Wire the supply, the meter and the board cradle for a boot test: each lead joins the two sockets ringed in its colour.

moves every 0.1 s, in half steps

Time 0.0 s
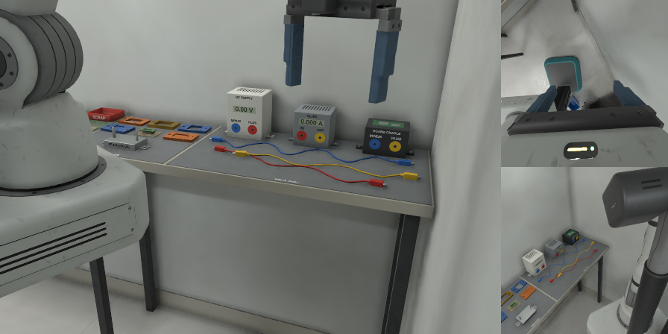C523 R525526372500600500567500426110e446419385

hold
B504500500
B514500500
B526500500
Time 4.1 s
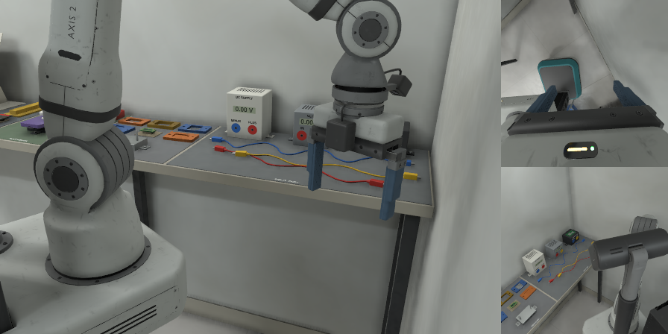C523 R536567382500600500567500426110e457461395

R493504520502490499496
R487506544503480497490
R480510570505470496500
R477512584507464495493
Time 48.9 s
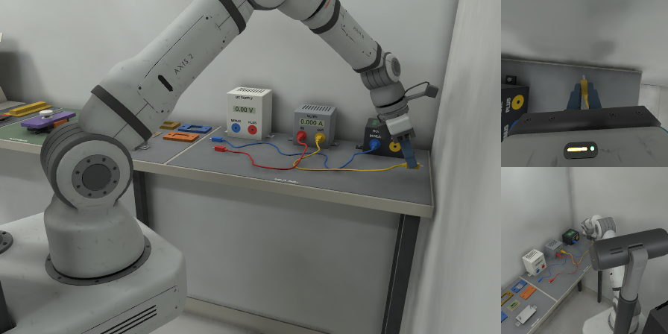C523 R598591475542591492482500402012e504493438

R499440509500464500500
R499448515500462500500
R499462526500460500500
R498476535500460500500
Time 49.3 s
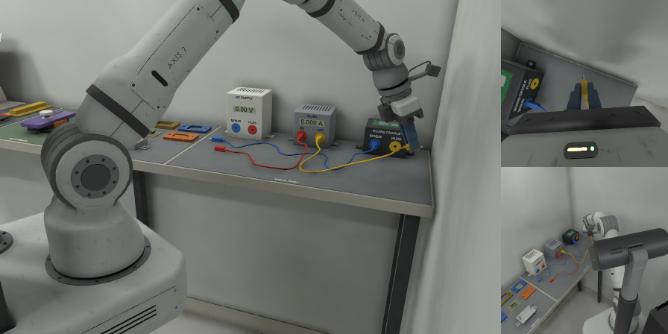C523 R598580479542591504512499401012e500488434

R497486542501460502500
R496490546503458501500
R498492546502458499500
R498492546500458500500
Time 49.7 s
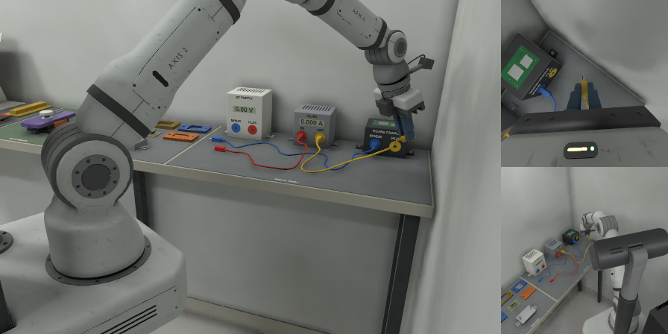C523 R597578488539591517539500408012e501488435

R498492544500458500500
R498492544500460500500
R498496539500462500500
R498500533500462500500
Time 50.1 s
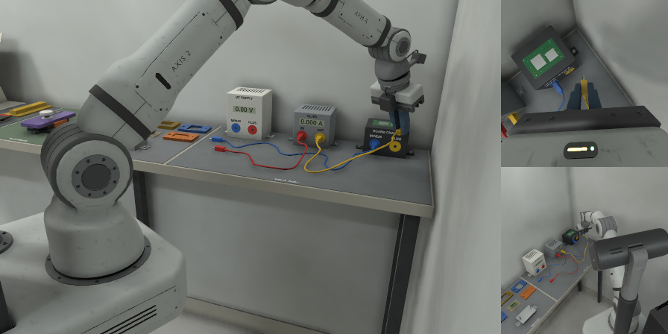C523 R597577497533591526563499423012e503491436

R500508522502466499500
R499512513502470499500
R499514509500472500500
R501516508500474500500
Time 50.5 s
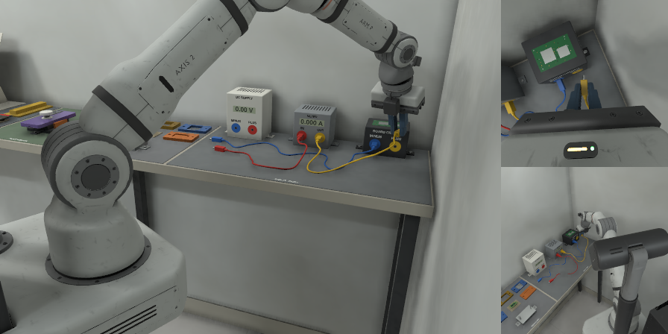C523 R597579500526591533578500438012e505494437

R500518506500474500500
R500516506500474500500
R500514506500474500500
R500516506501474502500
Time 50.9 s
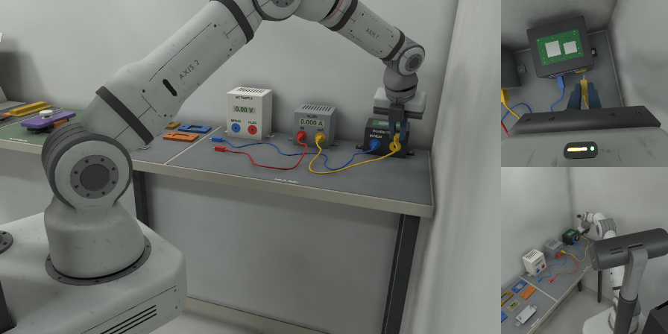C523 R597582501521591537587500451012e508497437

R500516506500476500500
R498512505500480500500
R499508503500488500500
hold
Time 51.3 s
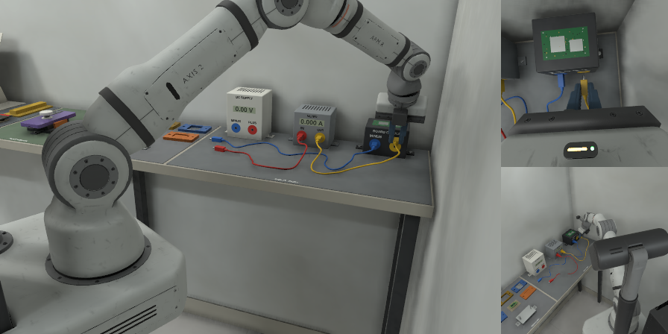C523 R597585502515591539593500464012e511500437

R500500500
hold
hold
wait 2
R501510502
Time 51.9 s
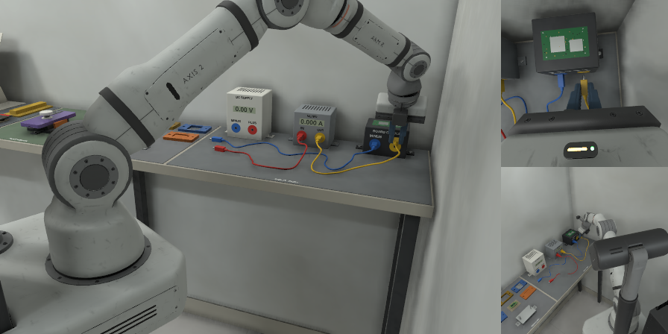C523 R597585502515591539593500464012e511501437

R501522504
R501530504
R500528504
R500518506
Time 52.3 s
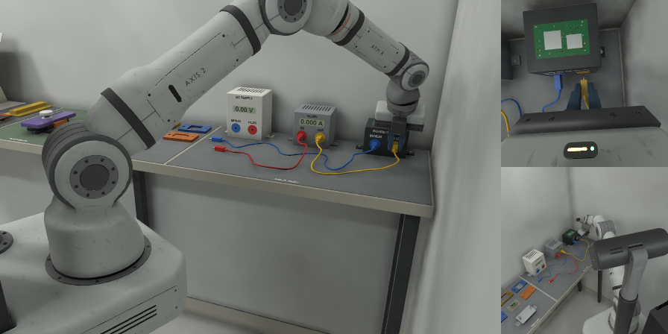C523 R597590503515591539593500464012e512503438

R503508507
R504500511
R505500513
R506500517
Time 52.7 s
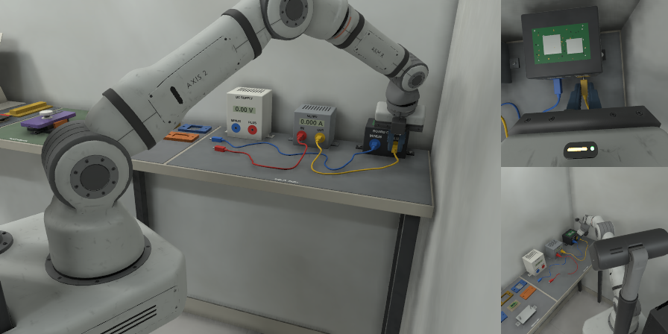C523 R598591505515591539593500464012e513505440

R506500517
R508500521
R509500522
hold
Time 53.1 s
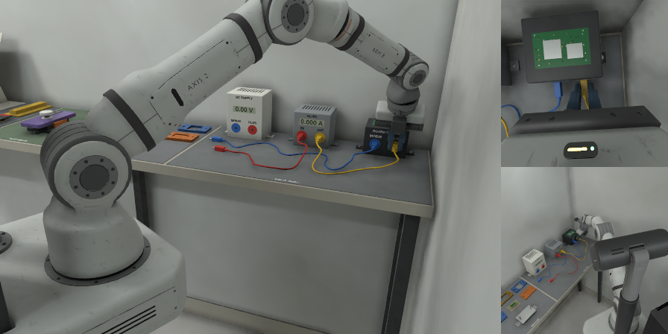C523 R598591506514591538593500464012e514507441

hold
R505500513
R503500507
R501500502
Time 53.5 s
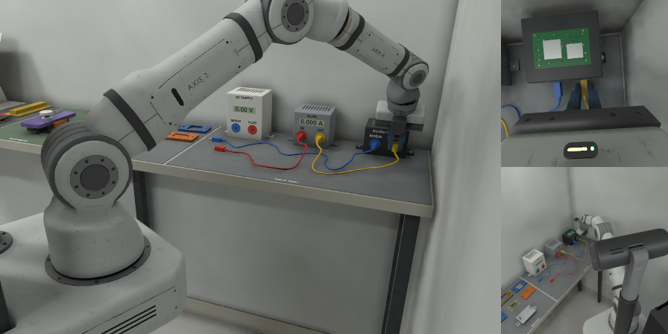C523 R598591506515591538593500464012e514507441

R499500498
hold
R499500496
hold
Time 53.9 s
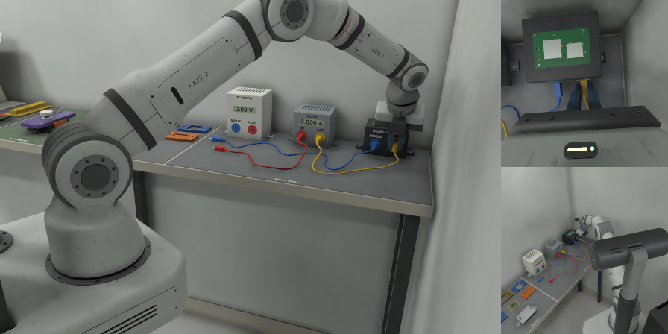C523 R598591506515591539593500464012e513506440

hold
R500498500500500500500
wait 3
R499498498500500500514
hold
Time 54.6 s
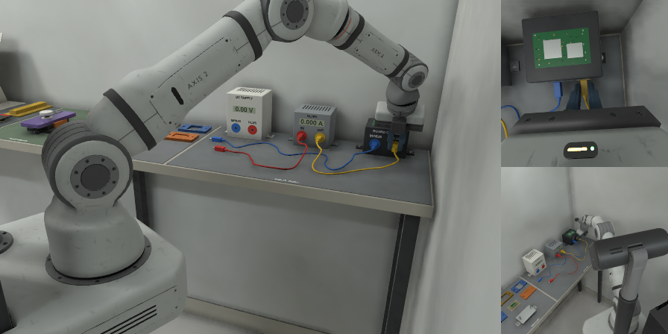C523 R598591506515591539593500464018e513506440

hold
R500500500
R500500500
R495484493500494500500
R492462484500484500500
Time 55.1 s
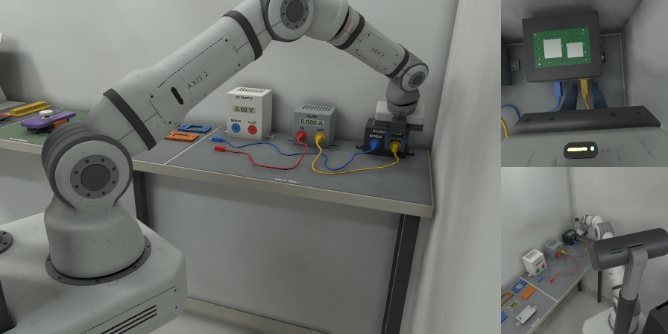C523 R598590506515591540594500465026e513505440

R476444481500476500500
R454444488500472500500
R425456501500470500500
R402472512500470500500
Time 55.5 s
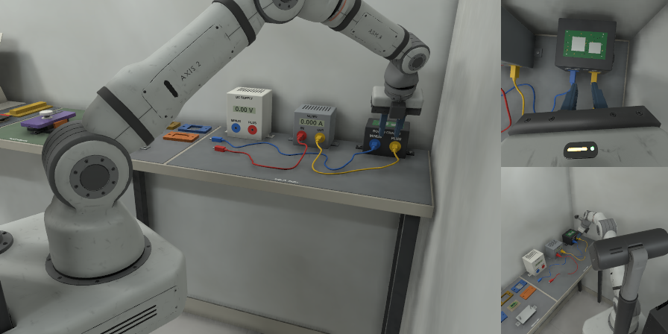C523 R592581503509591542598500480026e508497436

R390482521500470500500
R386486522500470500500
R388486522500470500500
R388488520499472503500
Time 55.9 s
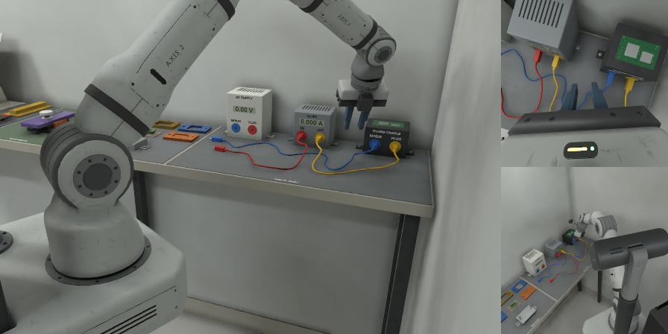C523 R567577507499591542600499504026e497486436

R388492522499472503500
R386496522501470502500
R386500520500470500500
R388502520500470500500
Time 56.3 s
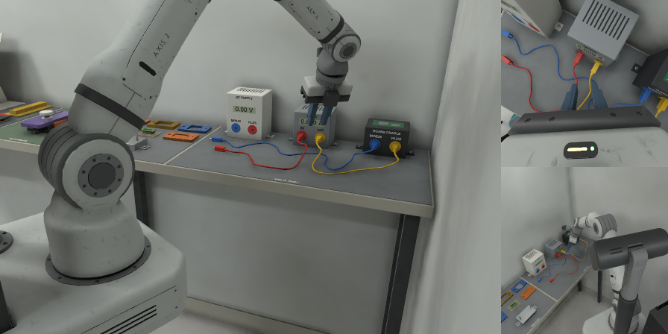C523 R547576511491591541598500522026e486479436

R388506522500472500500
R388510522501472502500
R388512520499470503500
R389514519498470501500
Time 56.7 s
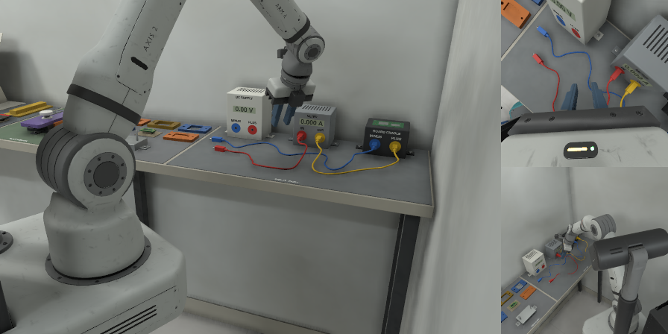C523 R521578515482591538590500543026e477475437

R390518521500470500500
R390520521500472500500
R389522519501472502500
R392522520501472502500
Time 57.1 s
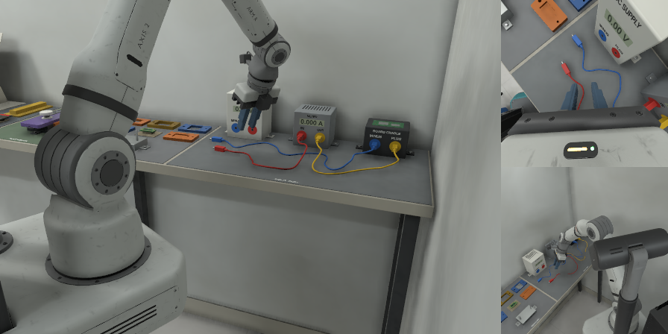C523 R501581519476591534581500559026e470473440

R408518516501476502500
R428514513500480500500
R458508508
R484502502500496500500
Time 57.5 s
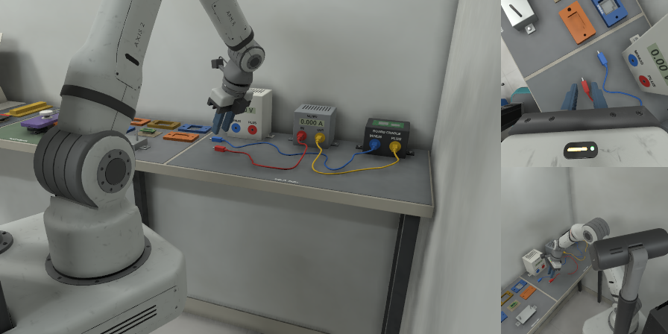C523 R483585522470591530570500571026e465473443

R500500500
hold
R500500500
hold
hold
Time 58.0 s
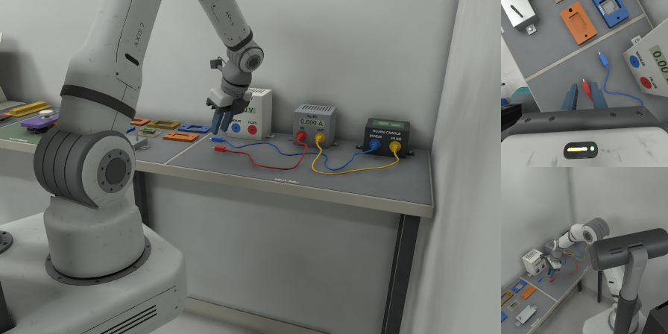C523 R483585522470591530570500571026e465473443

hold
R502506499500492500500
R502514499500482500500
R504522500500476500500
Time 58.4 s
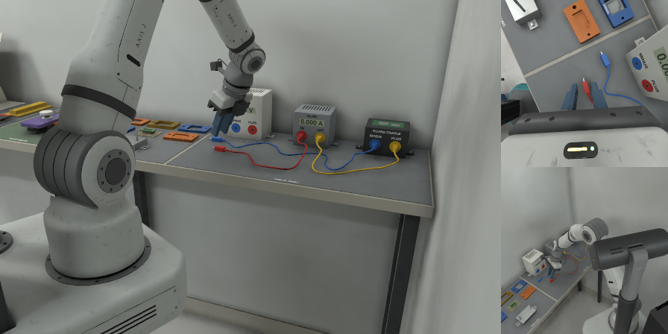C523 R483587522468591527564500577026e466474444

R504526500500472500500
R504532499500474500500
R502538499500478500500
R502538499
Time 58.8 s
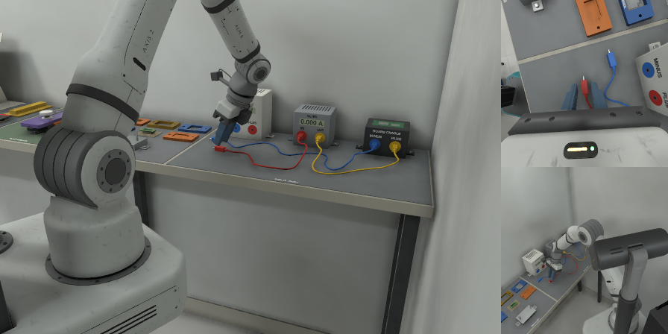C523 R484594522464591521550500586026e469478449

R499534498
R499522498
R500508500500500500500
hold
R500498500500500500474
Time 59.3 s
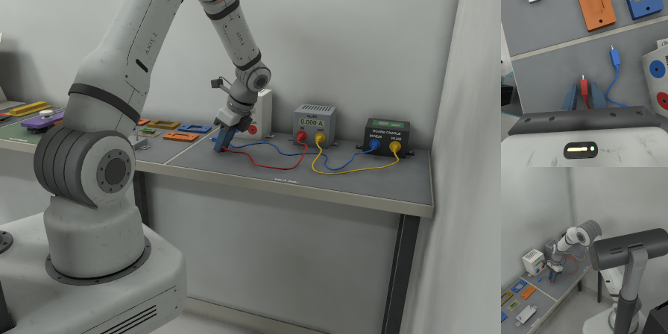C523 R484598522464591521550500586026e471481452

hold
hold
hold
hold
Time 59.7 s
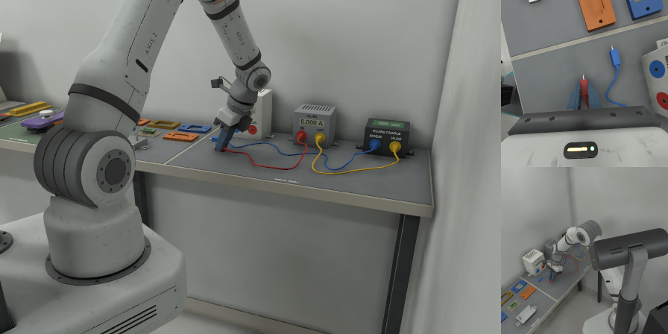C523 R484598522464591521550500586013e471480452

hold
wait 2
R500484500500508500500
R500464500500518500500
R500444500500526500500
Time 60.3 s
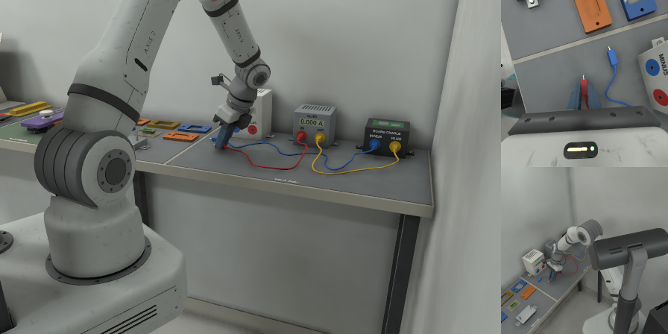C523 R484595522465591523555500583012e470479450

R500438500500530500500
R506440504500534500500
R509448507500536500500
R518460514500536500500
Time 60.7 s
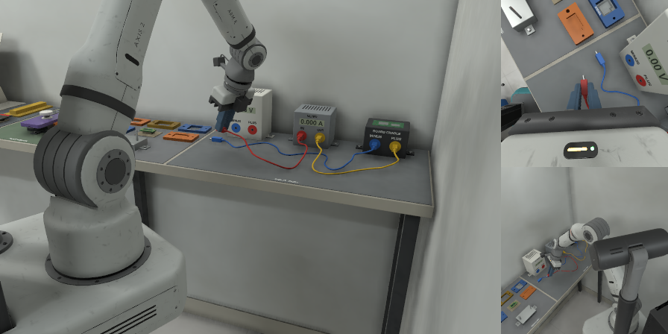C523 R485584522470591530571500571012e465472442

R524472519500538500500
R530482523500538500500
R533488526500538500500
R536492527500538500500
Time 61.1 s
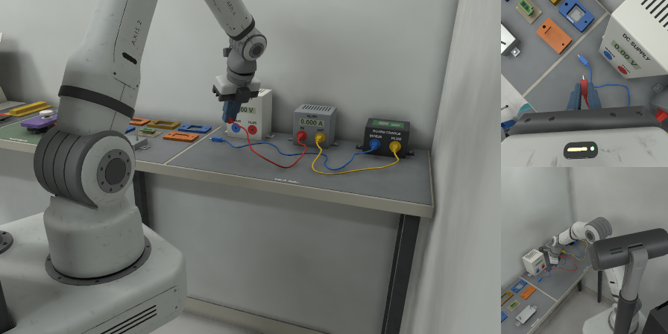C523 R490578527480591537588500547012e464471440

R536492527500540500500
R533492526500538500500
R533492526500538500500
R530498523500536500500
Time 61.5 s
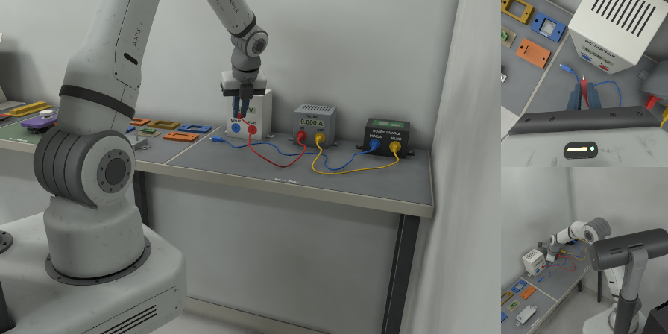C523 R498577533491591541598500521012e464472442

R524502517500534500500
R515508511501530497500
R510512509501528497500
R505516507500526500500
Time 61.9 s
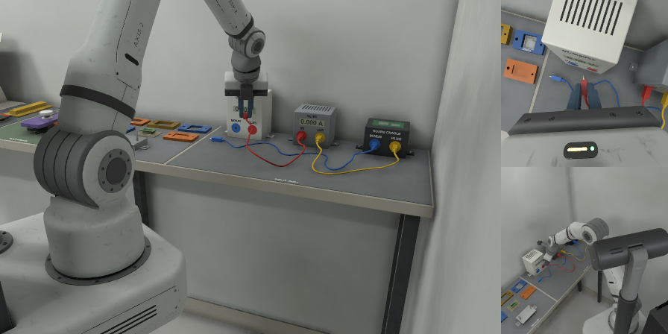C523 R501578535501591543600500499012e464473443

R504516505500526500500
R504516505500524500500
R504516505500524500500
R506518504500524500500
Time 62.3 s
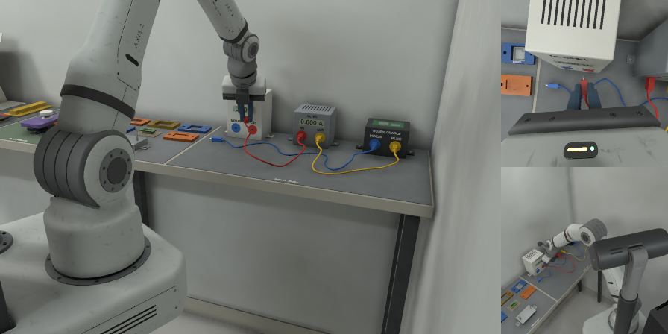C523 R502582537508591542598500481012e463474445

R506516504500524500500
R504514505500522500500
R503510503500520500500
R501506502
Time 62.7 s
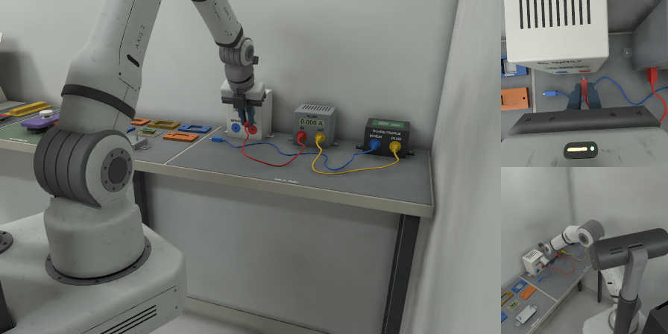C523 R503584538513591540595500468012e463475448

R500502500500504500500
hold
hold
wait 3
R501512502
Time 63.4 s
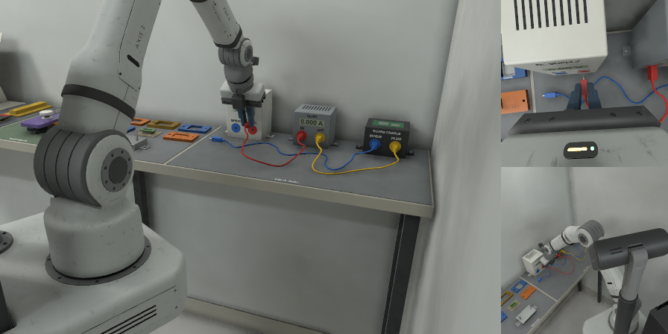C523 R503585538515591540593500465012e463475448

R501522504
R504530505
R504526505
R504518505
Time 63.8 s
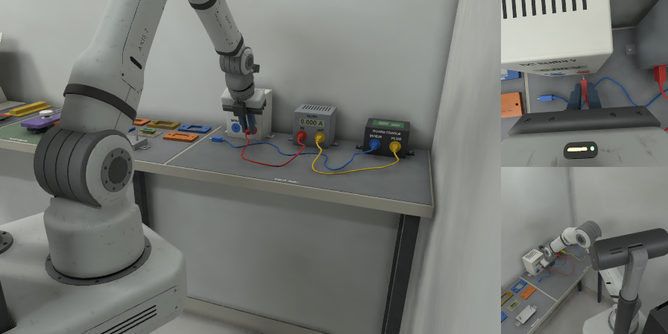C523 R504590539515591540594500465012e464478451

R503508507
R504502511
R505500513
R506500515
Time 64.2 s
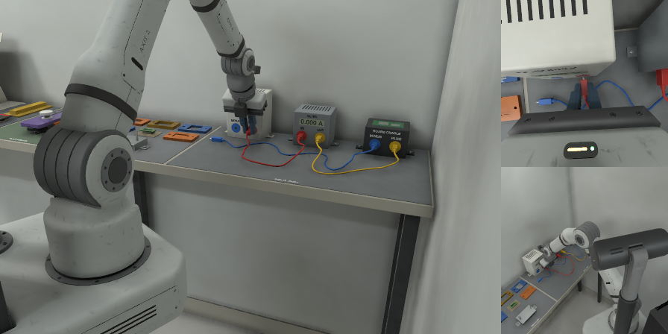C523 R504591540515591539594500465012e465479453

R507500519
R508500521
R509502522
hold
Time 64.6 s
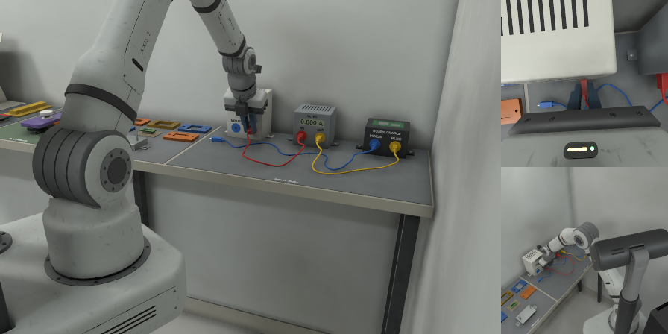C523 R505591542514591538593500464012e466480454

hold
R505502513
R503502507
R501502502
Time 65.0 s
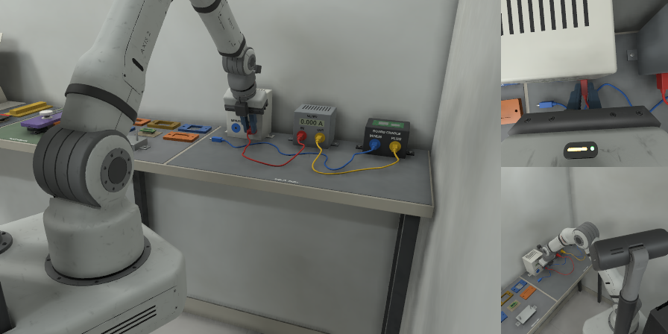C523 R505591542514591539593500464012e466480454

R499500498502500499500
R499500496
hold
hold
R500498500500500500500
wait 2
